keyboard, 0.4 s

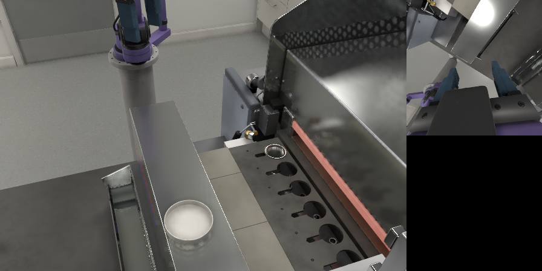R -113 310 673, 4 100 -1, -44 1 -90, 66. Camera 614, 0 66 75, 100 0 0

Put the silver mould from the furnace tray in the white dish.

> d82 f33 s14 k3 q2 l6
